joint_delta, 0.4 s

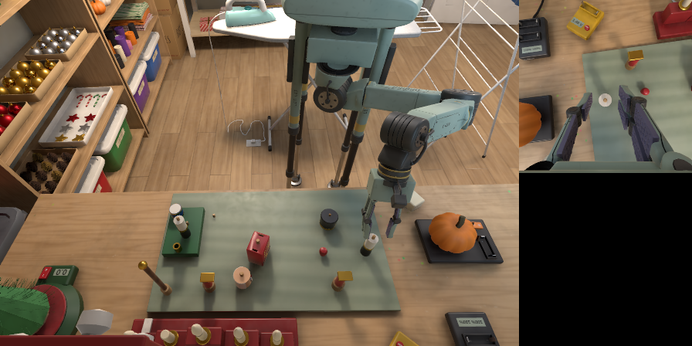R joints -77 99 65 113 88 92 -43, 709 149 1007, 40 4 -92, 8 -100 0, 43. Torso joints 615. Camera 1089 -25 1651, -59 -18 -78, -23 97 -4

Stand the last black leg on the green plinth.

R499500505503503496498500 T499
